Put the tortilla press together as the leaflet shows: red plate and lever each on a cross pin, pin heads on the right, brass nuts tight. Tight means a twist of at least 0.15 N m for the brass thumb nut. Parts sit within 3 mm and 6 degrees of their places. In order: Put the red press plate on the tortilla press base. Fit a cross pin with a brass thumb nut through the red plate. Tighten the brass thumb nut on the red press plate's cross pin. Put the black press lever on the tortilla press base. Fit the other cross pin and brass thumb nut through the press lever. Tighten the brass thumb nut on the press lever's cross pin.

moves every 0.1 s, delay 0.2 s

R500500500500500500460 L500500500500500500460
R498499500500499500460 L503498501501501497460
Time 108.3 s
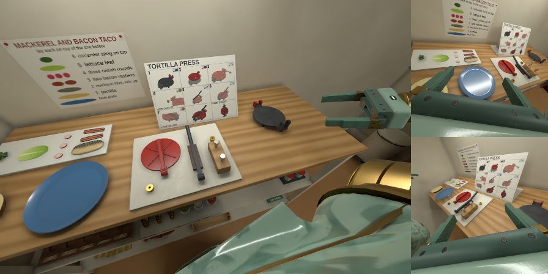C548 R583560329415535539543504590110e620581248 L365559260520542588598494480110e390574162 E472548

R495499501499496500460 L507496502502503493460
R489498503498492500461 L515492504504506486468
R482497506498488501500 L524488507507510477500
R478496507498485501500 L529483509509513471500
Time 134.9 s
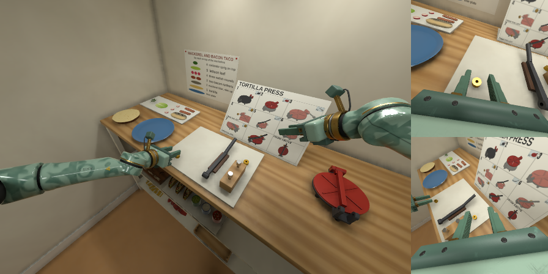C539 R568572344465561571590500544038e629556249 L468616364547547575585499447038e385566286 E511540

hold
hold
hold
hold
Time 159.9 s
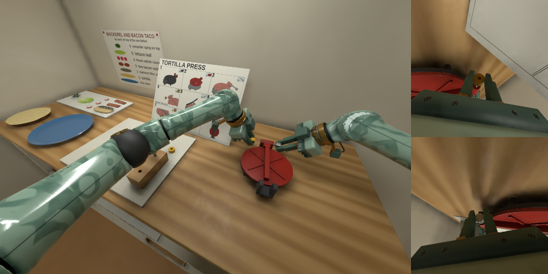C539 R571595348446574541470529409019e623554256 L548594355555582514531464588024e456559310 E511540

R499499499500494499500
R499499500500496500500
R499499499500501501500
R498499499
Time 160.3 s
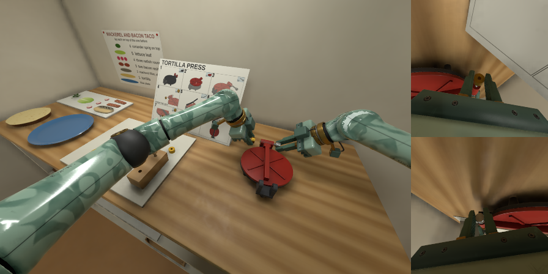C539 R570595348447574541471529409019e623553256 L548594355555582514531464588024e456559310 E511540

R497499500501501500500
hold
hold
hold
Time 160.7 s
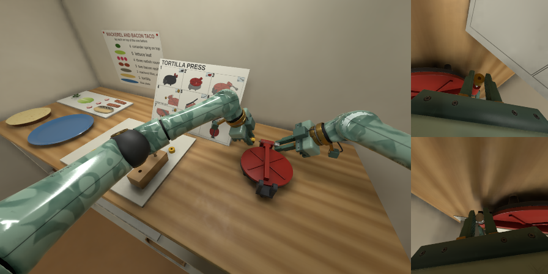C539 R569595348447574542469529410019e623553256 L548594355555582514531464588024e456559310 E511540

R498499500501500500500 L502500499
R497499501504500499500 L504500499
R497499501507500498500 L505499498
R498499501510500497500 L504499498
R499499501512500496500 L504499498
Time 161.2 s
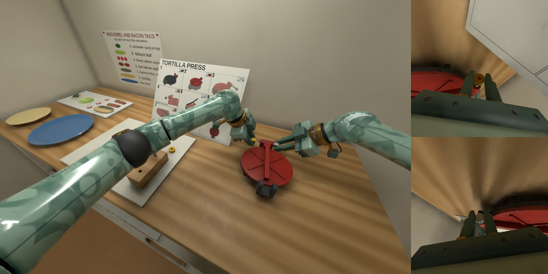C539 R569595348448573544469532410019e623554256 L549594354555582514531464588024e457559310 E511540

R499499501512500496500 L504499498
R499498501511500496500 L504499498
R499498500510500497500 L504499498
R499499500508500498500 L503499498
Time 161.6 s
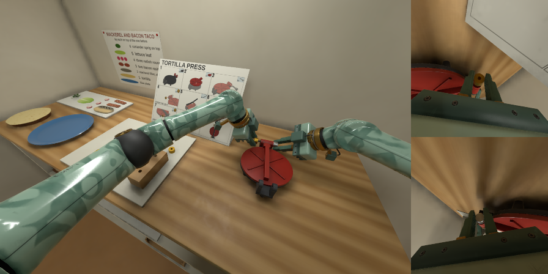C539 R569595349452568556471548417019e625555253 L551594354555582514531464588024e458559310 E511540

R499499500506500498500 L503500498
hold
hold
R498499500
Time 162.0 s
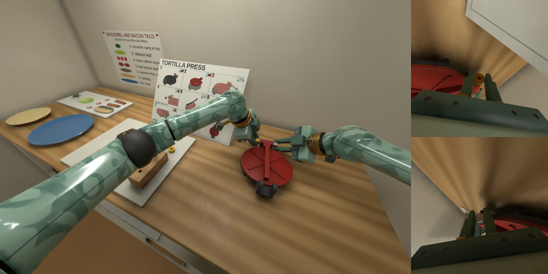C539 R569595349455562564473559424019e626557250 L552594353555582514532464588024e460559310 E511540

hold
R498499500499500501500
R498500500493500503500 L502499499502500500500
R498501499485500505500 L502499499504500499500
R498502498475500509500 L502500499507500497500
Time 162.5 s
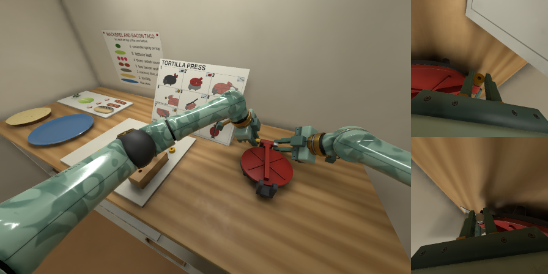C539 R569595349455563563473558423019e627557250 L552594353555582514532464588024e460559310 E511540

R497502497467500512500 L502499499509500496500
R496501497464500512500 L501499500510501496500
R496500497464501512500 L501499500510501496500
R497499497471501510500 L501499499508501497500
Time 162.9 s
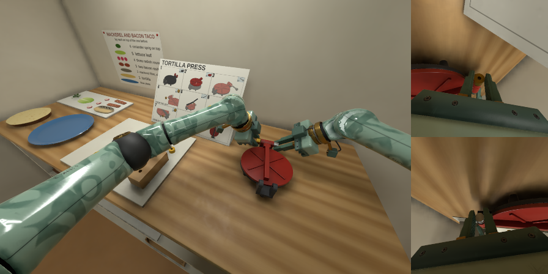C539 R569595348444576534468518407019e622554258 L553594354558578525529452583024e456561310 E511540

R497499498481501507500 L500500499505501497500
R499499498490500503500 L498500500
R501499499 L497499501
L497499501
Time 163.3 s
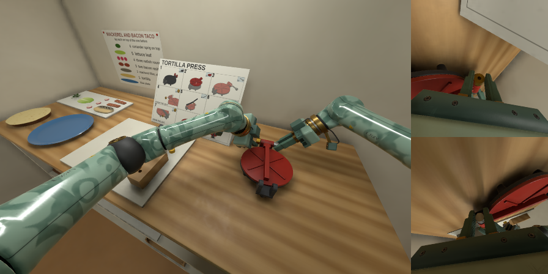C539 R568595347434575506468479408019e610551271 L553594354562572532527442577024e452564309 E511540

R502499499500500500500 L497499500501500501500
hold
hold
R503498500507501498510 L500499499496500502510
